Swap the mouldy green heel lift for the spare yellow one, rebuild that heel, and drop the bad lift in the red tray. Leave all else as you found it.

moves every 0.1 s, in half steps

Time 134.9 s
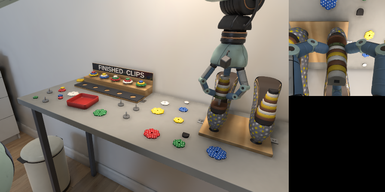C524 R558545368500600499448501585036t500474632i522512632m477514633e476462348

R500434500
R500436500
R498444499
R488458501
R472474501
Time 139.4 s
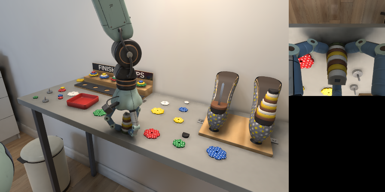C524 R488581371500600500448500585037t500474633i523512633m476514633e453440358

Rt500495500i504502500m496502500
Rt500494501i506504500m494503501
Rm496502500
Ri503502500m498501500
Ri502502501m499501501
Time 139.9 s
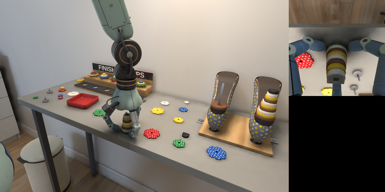C524 R488581371500600500448500585050t500467634i529516633m471516633e453440358

R500490500t500498502i502502503m498501503
R500474500
R500456500m499501502
R502442501
R497434505
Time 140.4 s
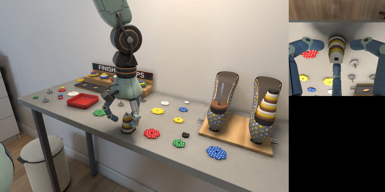C524 R488570371500600500448501585054t500466636i531518636m469518637e448434356

R492432511500502500500
R478434529498504499500
R459440553499508502500t500499501
R445452570499510502500
R439462581499510502500
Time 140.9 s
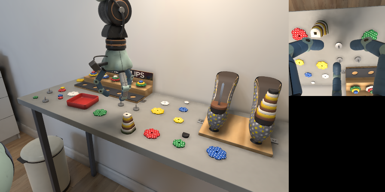C524 R478554384501600499453502588055t500465637i531518636m469518637e433425354

R437470585500510500500
R436476584502510501500
R436482584501510503500
R435486585501512503500
R435490585502512501500
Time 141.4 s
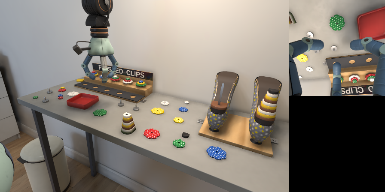C524 R460548407500600499463501593055t500465637i531518636m469518637e424424359

R434492587502512501500
R435496585500510500500
R435500585500510500500
R435500585502512501500
R435502585502512501500
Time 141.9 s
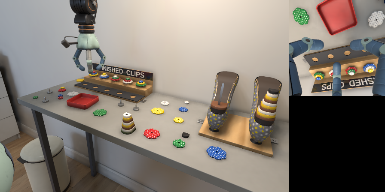C524 R442548431501600498473502596055t500465637i531518636m469518637e419428370

R433506585501510503500
R436508584501510503500
R436510584502510501500
R435514585502512501500
R435518585502512501500
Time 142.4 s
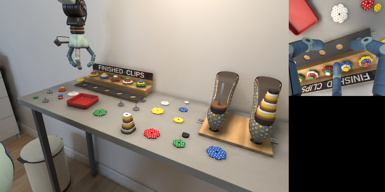C524 R425550455500600498484502599055t500465637i531518636m469518637e413438384

R436520584502510501500
R437524582500510500500
R438530580500510500500
R438540578502510501500
R442548576503510499500
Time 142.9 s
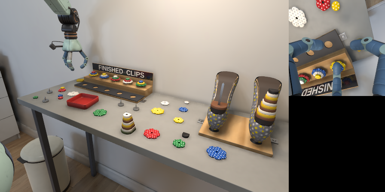C524 R407559478500600498493502600055t500465637i531518636m469518637e405456400

R451556563503508499500
R465564545502506501500
R481556528
R492538511
R498522504
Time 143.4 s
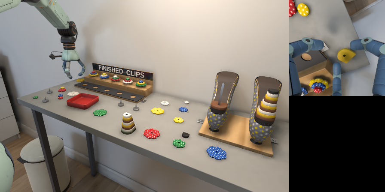C524 R401572487500600498497502600055t500465637i531518636m469518637e401474409

hold
hold
R502500501i499499499m501499499
R504500509t500502499i498499500m502499500
R509502518t500505498i494496498m506496498
R514506525t500502499i498499499m502499499
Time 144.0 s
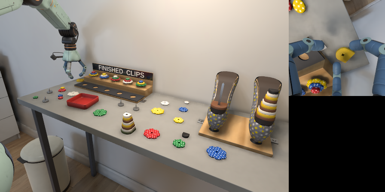C524 R402573489500600499497501600050t500467636i528516636m471517636e401478410

R519508533t500504499i495497498m505497498
R520516531t500506497i492495496m508495496
R516522526t500508497i490494495m510494495
R510522516t500496500i505503501m495503500
R503516506
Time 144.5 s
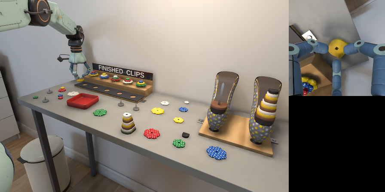C524 R406577496500600498497502600033t500473633i520512632m480512632e403493413

R499508502
hold
hold
hold
R502504501
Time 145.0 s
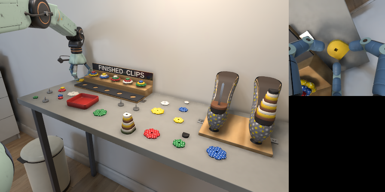C524 R406578496500600499497501600050t500467634i528516634m471517634e402494413

R504510500
R503514499
R500514500
R500512500
R500510500
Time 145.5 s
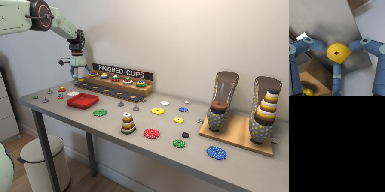C524 R407581496500600499497501600050t500467634i528516634m471517634e403496413

R500506500
Rm500500501
hold
Ri501501500
Rt500505498i496498498m505498499
hold
Ri499500500m501500500
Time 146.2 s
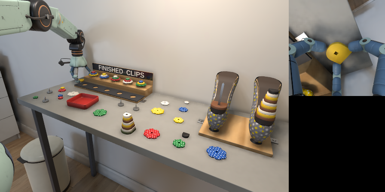C524 R407582496500600499497501600046t500470633i528515633m473515633e403496413

Ri501501500m499501500
hold
Rt500502500
Rt500503500i498499500m501499500
Rt500505498i495498498m505497498
Rt500506498i491495497m508495497
R500502500t500506497i490495496m510495496
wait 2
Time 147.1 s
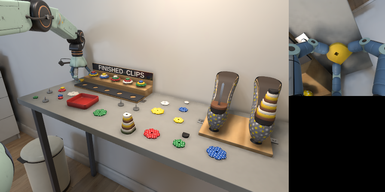C524 R406582496500600499497501600042t500475632i527515633m473515632e403497413

R500488500
R500472500t500505498
R498460495
R497452485t500502500i490497496
R503438468m510499496
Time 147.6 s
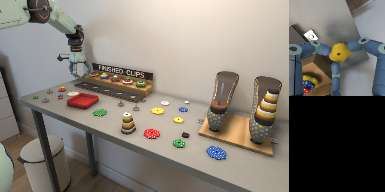C524 R406574495500600499497501600038t500479630i527513633m474512632e403488412

R514426451i489498495
R534422436500502500500m510500496
R548432430
R559444431m511500496
R566450431
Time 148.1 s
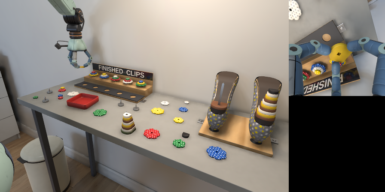C524 R416556478500600500498500600038t500479631i527513633m474513632e408457400

R573456430497502501500t500499500i488498495m511500496
R574462433
R578466433498504499500t500501499i491497496m508497496
R577468434498508499500
R580470434498508499500
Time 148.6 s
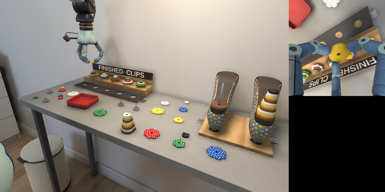C524 R436545459500600499502501600038t500479630i527513633m474513632e417441386

R582474435500508500500
R582476435500510500500
R584476436498510499500
R585478436498512499500
R585480436498512499500
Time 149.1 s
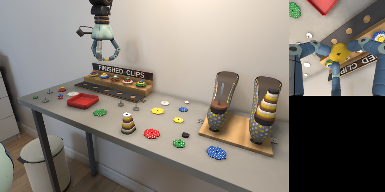C524 R459539440499600500511500599038t500479630i527513633m474512632e425433374

R585482436498512499500
R585484436498514499500
R585486436500514500500
R585486436500512500500
R584486438498512499500m509498496
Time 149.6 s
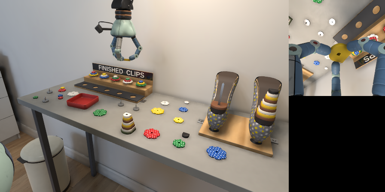C524 R482534422499600500523501597038t500479630i527513633m474512632e432431365

R586488439498514499500
R587490437498514499500
R589492438499512497500
R586492439501510498500
R586492439500510500500
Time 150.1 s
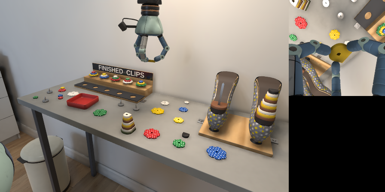C524 R506531404499600500534501594038t500479630i527513633m474512632e442433360

R589494438498510499500
R588496440498510499500
R588498440501510498500
R591500439501508498500
R591500439498506499500
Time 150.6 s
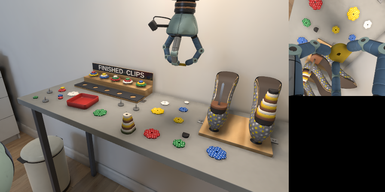C524 R530530387499600500543501590038t500479630i527513633m474512632e456441355

R588502440498504499500
R588506440
R584510443
R575514451
R558518463
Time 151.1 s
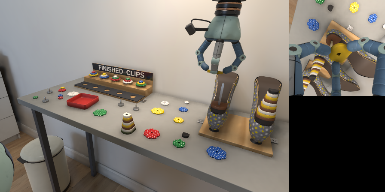C524 R553532371499600499544501590038t500479630i527513633m474512632e472456349

R534520479
R514518491
R503510499
hold
hold
